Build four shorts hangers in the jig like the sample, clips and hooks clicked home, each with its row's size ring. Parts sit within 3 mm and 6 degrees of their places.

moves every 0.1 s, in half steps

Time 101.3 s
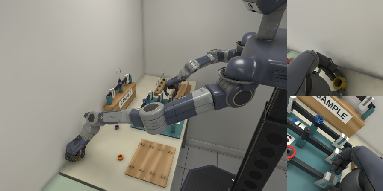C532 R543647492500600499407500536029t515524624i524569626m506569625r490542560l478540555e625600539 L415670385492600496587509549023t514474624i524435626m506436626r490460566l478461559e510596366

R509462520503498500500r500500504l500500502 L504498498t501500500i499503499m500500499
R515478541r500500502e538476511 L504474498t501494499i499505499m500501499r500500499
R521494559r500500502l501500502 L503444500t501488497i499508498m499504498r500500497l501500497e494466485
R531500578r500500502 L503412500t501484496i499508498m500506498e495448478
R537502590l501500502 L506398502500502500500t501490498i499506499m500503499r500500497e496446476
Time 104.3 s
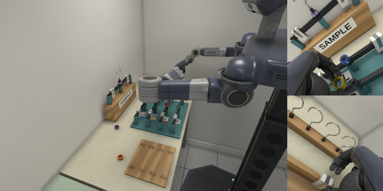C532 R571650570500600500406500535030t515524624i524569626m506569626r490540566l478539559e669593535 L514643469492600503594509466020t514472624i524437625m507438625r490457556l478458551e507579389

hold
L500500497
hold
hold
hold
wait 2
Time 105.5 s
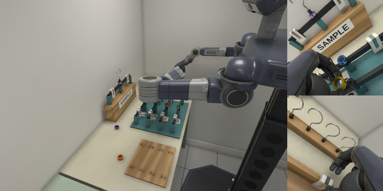C532 R570650569500600500406500535030t515524624i524569626m506569626r490540566l478539559e669593535 L514643469492600503593509465020t514472624i524437625m507438625r490457556l478458551e507579390

R503514497 L507504511503502497500t503484496i498509498m499507498
R503528497t500504500i500495500m500495500 L509508520504502495500t503481494i498510497m499508497
R503532497t500505500i500494500m500494500 L507512519504500495500
R500526497t500505500i500494500m500494500 L505516509t502480494i498512497m500509497
R500514497t500504500i500494500m500494500 L502520501
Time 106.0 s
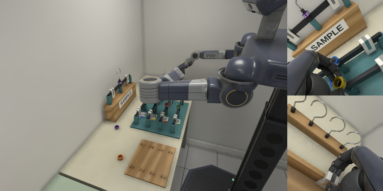C532 R571657569500600500406500535019t515529624i524563626m506563626r490540566l478539559e668597534 L516647473495600505593507465020t515472624i524437626m506438625r490457556l478458551e508582392

Rt500504500i500494500m500494500 L500520497t501485496i499509498m500507498
Rt500504500i500494500m500494500 L501516496t501495499i500503499m500502499
Rt500501499i500498499m500498499 L501508498t500501500i500499500m500499500e500498503
Rt501508497i499495498m499495497r500500499l500500499 L501502498t500502500i499497500m500498500
R503496497t501516495i498492497m499492496r500500497l501500497 Lt500503500i499496500m500496500
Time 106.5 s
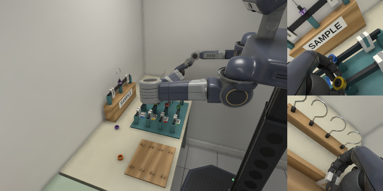C532 R571657569500600500406500535014t515530624i524560626m506560626r490540566l478539559e668597534 L516650473495600505593507465024t514474624i524435626m506436626r490457556l478458551e508583393

R503470497t502520493i498490496m499490495 Lt500503500i500495500m499495500
R503440497t502519494r500500497 L500496497t500507500i500492499m500491500r500500503l501502502
R501414493t502519494i498489496r500500497l501500498e502454510 L501476496t500504500r500501504l501503504
R498402483l501500498e502446510 L501458493i500496499r500502507l500502504
R494418454i498490497r500500497l500500498e506452505 L496454483498500499500i500499500r499501504l500501503
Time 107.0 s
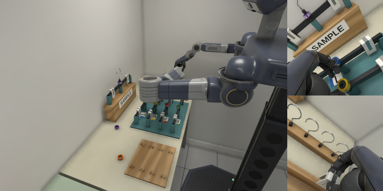C532 R570638567500600500406500535013t515531624i523559625m506559625r490540561l479539555e670588535 L516644473495600505593506465038t514480624i524426625m506427626r491459561l478460555e508581392

R493448421r500500497l500500498e507466501 L490462471497500497500t501500500r499500504
R489476400e506478499 L480474452497500495500r500500502l500500502
R487492393r500501497l500501498e499488502 L474484434495504493500r500500502
R487498390e491492505 L470486420501510493500r500500502l500500502
R487498390e480496509 L468484416506518492500r500500502
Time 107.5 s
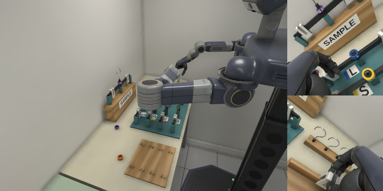C532 R568634543500600500406500535013t515531624i523559626m506559625r490541558l478540552e671582536 L510639459500600503592501462038t515480624i524427625m506427626r490459564l478460557e507576374

R488498389r500501499l500501499e469498513 L472484425512526492500l501500502
R488498389e462500518 L477484437516530493500r500501501
R489500392 L478484442518530491500
R487500393r500501499l500501499 L476484444518530491500l500500501
R487500393 L476486444518530491500
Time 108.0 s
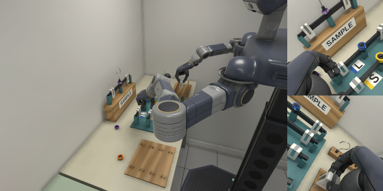C532 R564633510500600500406500535013t515531624i523559626m506559625r490542556l478542551e659583540 L503634440512598517577501436038t515480624i524427625m506427626r490460566l479461559e519576338

R489498395e401504522 L478486442519530493500e561498421
R489498400e388500513 L476486441518530494500
R492502410e390508505 L475486443518530494500
R494514432e413514498 L475486445518530491500
R497524456 L478488445518532491500
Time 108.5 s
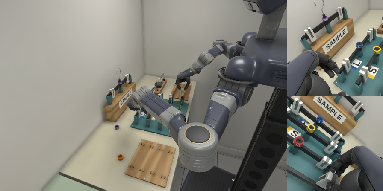C532 R561635487500600500406500535013t515532624i523559626m506559625r490542556l478542551e632585543 L496631425525593528558509419038t515480624i524427625m506427626r490460566l478461559e534583321

R499516479 L481486445518532494500
R502504494 L482486446518532494500
L481486448516532493500
L481488451516530493500
L485490459514524493500e484510516
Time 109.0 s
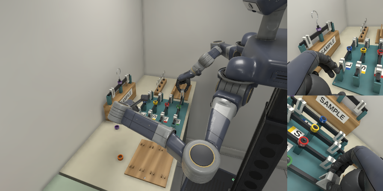C532 R561637485500600500406500535013t515532624i523559626m506559625r490542556l478542551e629587543 L492627412539586533536520409038t515480624i524427625m506427626r490460566l478461559e538598322

L489492470509518495500
R503500500 L494496485
hold
L504498501
hold
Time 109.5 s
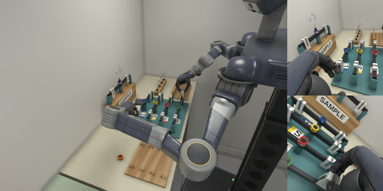C532 R561637485500600500406500535013t515532624i523559626m506559625r490542556l478542551e629587543 L490626408543583534529523407038t515480624i524427625m506427626r490460566l478461559e536598323

hold
hold
R503500503
Rt501519494i499489496m500491496r499501500 L503500503
hold
hold
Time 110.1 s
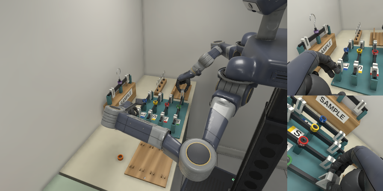C532 R561637486500600500406500535013t515531624i524559625m507559625r490543556l478542551e629587543 L490626408543584534529523407038t515480624i524427625m506427626r490460566l478461559e536598323

hold
R503518500499498502500
R502536501
R503550503499500502500
R503554500
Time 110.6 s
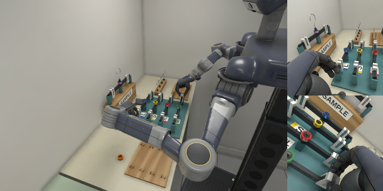C532 R561646486499600499406500534013t515531624i524559625m507559625r489543556l478542551e632592542 L490626408543584534529523407038t515480624i524427625m506427626r490460566l478461559e536598323

R503548500e505520497
R503538500
R503532500 L503498500
R503530500
R504528501
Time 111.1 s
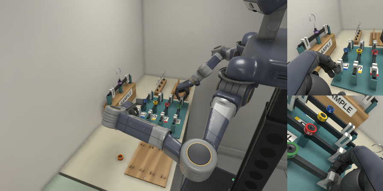C532 R560653486498600499406499534012t514531624i524558625m507559624r489543556l478542551e633596541 L490626408543584534529523407038t515480624i524427625m506427626r490460566l478461559e536598323

R504516501
R504498501
R504484501
R504484501
hold
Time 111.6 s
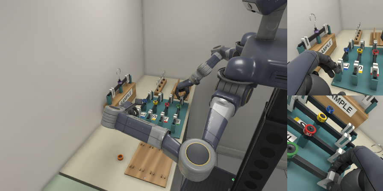C532 R560651486499600499406500534013t514531624i524559625m507559625r489543556l478542551e633596541 L490627408543584534529523407038t515480624i524427625m506427626r490460566l478461559e536598323

hold
hold
R503504500t502515495i498493497m499492497
R503510500t501505499i499497499m500497499
R504508501t500499500i500501500m500501500
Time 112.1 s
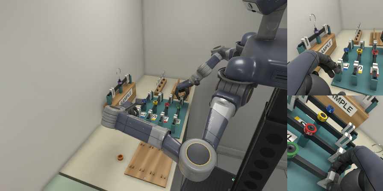C532 R560653486499600499406499534014t514530624i524559625m507559625r489543556l478542551e633596541 L490626408543584534529523407038t515480624i524427625m506427626r490460566l478461559e536598323

Rt500498500i500502500m500502500
Rt500497500i500503500m500503500
R503496500t500496500i500504500m500504500
R503476500t500494500i500508500m500508500r500498503l501498503
R503452500t500497500r501497504l500499503e492470506
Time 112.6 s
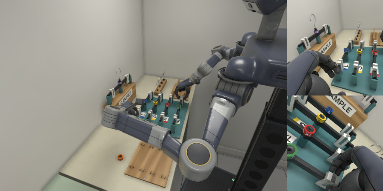C532 R561649486499600499406500534026t514525624i524566625m507567625r490542558l478541552e633595541 L490626408543584534529523407038t515480624i524427625m506427626r490460566l478461559e536598323

R503442500r500499505l500499504e491464508
R501446498t501500500r500500503l500499502e492470506
R500468500r500500502l501498504e495482503
Rr500500502
Rr500500502l501499503
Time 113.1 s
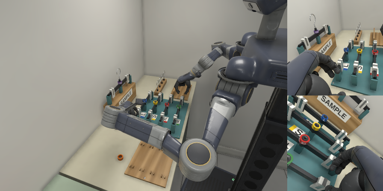C532 R561640486499600499406499534030t515524624i524569625m507570625r490541562l478539557e631589542 L490626408543584534529523407038t515480624i524427625m506427626r490460566l478461559e536598323

R503500500r500500502
Rr500499503l500500502
Rt500496501i500505501m499502500l500500501
Rt500485502i499517502m499511502r500497512l501498505
Rt500473501i498527501m499523502r498512541l501499524
Rt500469498i497527498m498526501r497541555l497523546
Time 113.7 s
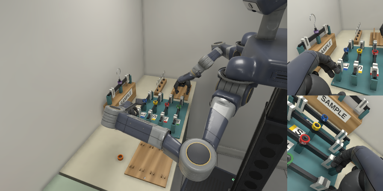C532 R561640486499600499406500534057t515511627i523585628m506580627r490537579l480536566e631589542 L490626408543584534529523407038t515480624i524427625m506427626r490460566l478461559e536598323

Rt500477496i498518497m498526498r497565543l491558541
Rt500488497i499511497r499557517l492561521
Rr501528502l496542500
Rr501512498l500519493
hold
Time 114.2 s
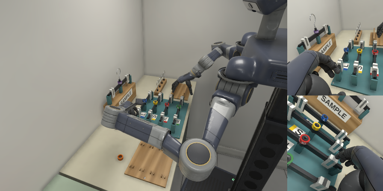C532 R561640486499600499406500534096t515488623i521605624m504606625r488603623l472600605e631589542 L490626408543584534529523407038t515480624i524427625m506427626r490460566l478461559e536598323

R503496503t500504501i500492501m500496500r500499499l500496502
R500484516t500512501i500483501m500488500r500489500l500490505
R496472533t500513501m500488500
R491478558t500513500i500487500m500488500r500489500l501490503
R487492578500500503500t500512500i500487500m500488500r500489500l500490501
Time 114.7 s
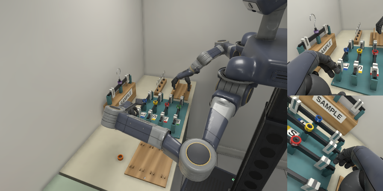C532 R559636493499600499406500534075t515501624i521588625m504593625r488595622l472591609e638586543 L490626408543584534529523407038t515480624i524427625m506427626r490460566l478461559e536598323

R483498592t500513500i500487500m500488500r500489500l500486501e572488498
R482498600500500503500t500514500i500488500m500488500r500489500l500488500e559482495
R482498602t500512500i500488500m500488500r500489500l500488500e545484493
R481500601502500504500t500510500i500495500m500488500r500488500l500496500e536492494
R481500601t500509500i500495500m500489500r500488500l500495500e522492495
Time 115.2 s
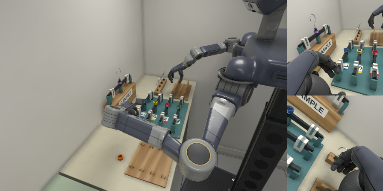C532 R554636520497600500406497534038t515519624i521570625m504574625r488577622l472573609e653582542 L490626408543584534529523407038t515480624i524427625m506427626r490460566l478461559e536598323

R482500602t500501500m500499500l500498500
R482498602503500503500t501507498i500493499m500499499
R481498601t500499500i499500500m500499500
R481498601502502504500t500507499i500498500m500496500
R481500601t499500501i500502501m500498501e482508503
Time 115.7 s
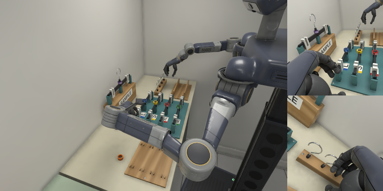C532 R548636548495600501406495535028t515525624i521567625m504569625r488569622l472571609e654582542 L490626408543584534529523407038t515480624i524427625m506427626r490460566l478461559e536598323

R482500600t500504500i500498500m500499500e472504505
R482498600503500503500t500499501i500501500e466506506
R482500600i500501500
R483506592503500503500
R487532572t500499500
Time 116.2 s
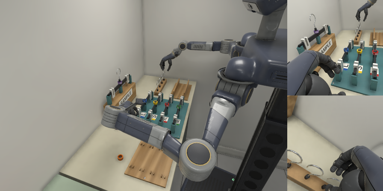C532 R542637576494600502406494535026t515526625i521567625m504568625r488569622l472571609e645586543 L490626408543584534529523407038t515480624i524427625m506427626r490460566l478461559e536598323

R492556550
R497566526502500501500e480538493
R501560506e489530494
R504536498e495518496
R503510497502500501500
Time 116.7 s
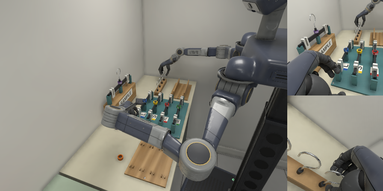C532 R541651583493600502406493534027t515526624i521567625m504568625r488569622l472571609e640594542 L490626408543584534529523407038t515480624i524427625m506427626r490460566l478461559e537598323

R501498498
hold
hold
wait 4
R501520498
R503544500t500505500i500496500m500496500r499495500l500496500
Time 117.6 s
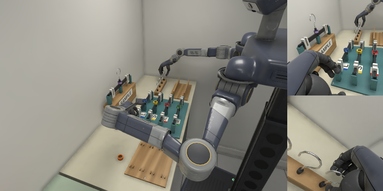C532 R541652583493600503406492534027t515526624i521567625m504568625r488569622l472571609e640595541 L490626408543584534529523407038t515480624i524427625m506427626r490460566l478461559e537598323

R503552500i500495500m500495500r499494500l500495500
R503544500t500505500i500495500m500495500r500494500l500495500
R503526500t500505500i500494500m500495500r500494500l500495500
Rt500504500i500495500m500495500r500494500l500494500
Rt500504500i500494500m500495500r500494500l500494500
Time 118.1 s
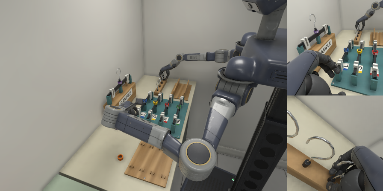C532 R541662583493600503406492534012t515533625i521560626m504561625r487560622l472563609e639601540 L490626408543584534529523407038t515480624i524427625m506427626r490460566l478461559e537598323

Rt500505500i500494500m500495500r500494500l501494500
Rt500505500i500494500m500495500r500494500l501494500
Rt500500499i500499499m500495500r500494499l500494500
Rm500495500
R501496498t500506498i500495498m500500499r500496500l500495500
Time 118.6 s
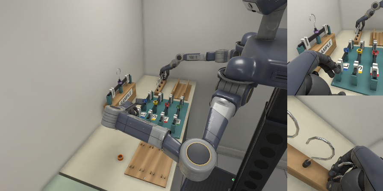C532 R541662583493600503406492534007t515533625i521557626m504554626r487551621l472554609e639601540 L490626408543584534529523407038t515480624i524427625m506427626r490460566l478461559e537598323

R501474498t501511498i499493499m500500499e501480506
R503446500t500510498m500501499e505468509
R503420500m500499499e509458510
R503406497t501507498m500498499e505450512
R499402492i500494498e501448511
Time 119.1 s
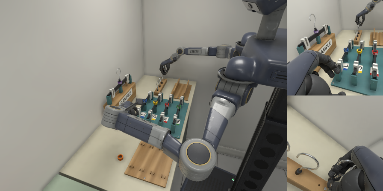C532 R541647583493600503406492534005t514535625i521556627m504556625r487549622l472551609e641592542 L490626408543584534529523407038t515480624i524427625m506427626r490460566l478461559e537598323

R496412483e502454507
R486440460e502464504
R474466434t502508498e492472504
R467488418e482480503
R463498410t502509498i499494498e477484502
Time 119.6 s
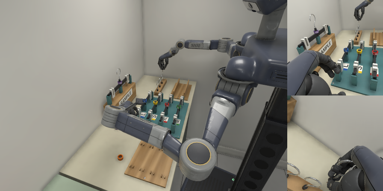C532 R536633570493600503406492534005t514535625i521555626m504555625r487549622l472551609e641582543 L490626408543584534529523407038t515480624i524427625m506427626r490460566l478461559e537598323

R463502407i499493498m500497499e473488501
R461502406e463488501
R463502407e459488500
R463504407e453492497 Le497500500
R461502406e447496495
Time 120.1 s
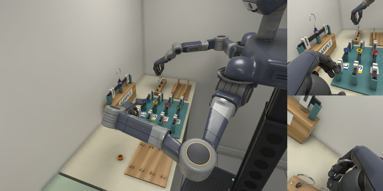C532 R525634544493600503406492534005t515535625i521555627m503555625r487549622l472551609e632579543 L490626408543584534529523407038t515480624i524427625m506427626r490460566l478461559e536598323

R464502405e444496492
R463502407e436496489
R463504407
R463502407
R463502407e427504476
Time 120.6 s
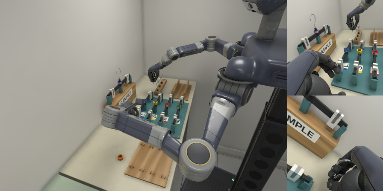C532 R514635518493600503406492534005t515535625i521555627m503555625r487549622l472551609e615579540 L490626408543584534529523407038t515480624i524427625m506427626r490460566l478461559e537598323

R463504407e423498470
R465504408
R467506408
R469510409e428506456
R473512423
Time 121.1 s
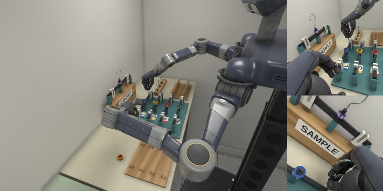C532 R503637493493600502406492534005t515535625i521555627m503555625r487549622l472551609e595580531 L490626408543584534529523407038t515480624i524427625m506427626r490460566l478461559e536598323

R480508442
R493504468
hold
hold
R503498503
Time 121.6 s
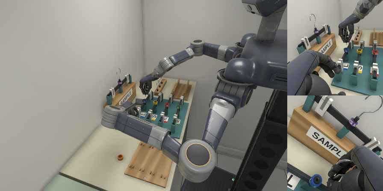C532 R501638485493600502406492534005t515535625i521555627m503555625r487549622l472551609e589581526 L490626408543584534529523407038t515480624i524427625m506427626r490460566l478461559e536598323

hold
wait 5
R504498501
hold
R503498503
hold
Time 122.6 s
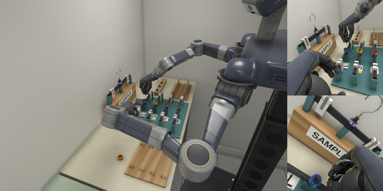C532 R501638485493600502406492534005t515535625i521555627m503555625r487549622l472551609e589581526 L490626408543584534529523407038t515480624i524427625m506427626r490460566l478461559e536598323

hold
hold
R499504489497500503500
R495508478495500506500
R495510478495500509500
R498514483496500507500
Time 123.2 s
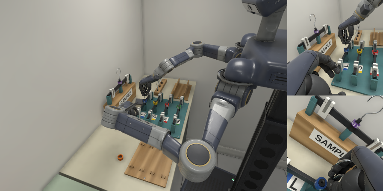C532 R499639482490599500407490535005t515535625i521555627m503555625r487549622l472551609e589583526 L490626408543584534529523407038t515480624i524427625m506427626r490460566l478461559e536598323

R502518491
R503520500
R502522501
R502522501t501507498i500494498m501499499
R503512500t500502500i500498500m500499500
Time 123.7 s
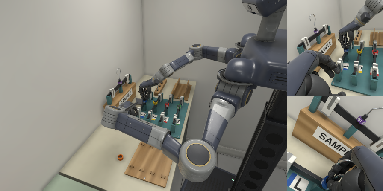C532 R499646480488599499407489535005t515535625i521555627m504555625r487549622l472551609e588587525 L490626408543584534529523407038t515480624i524427625m506427626r490460566l478461559e536598323

Rt500499500i500501500m500501500r500501500l500501500
R504504501t500498500i499503500m500502500r500503500l500503500
Rt500497500i499504500m500504500r500504500l500504500e498498499
Rt500496500i500509501m500505500r500505500l500505500
Rt500489499i500517498m500511500r500517501l500516500
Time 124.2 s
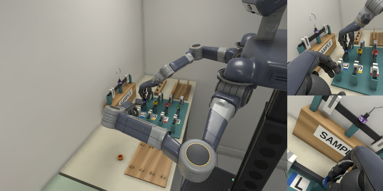C532 R499646480488599499407489535011t514532625i521556627m504559625r487552622l472554609e588587525 L490626408543584534529523407038t515480624i524427625m506427626r490460566l478461559e536598323

Rt501491499i500518496r500514500l500513500
Rt501495499i500512498r501510499
Ri500502499r500505499l500506500
Rt500501500
Rt500501500
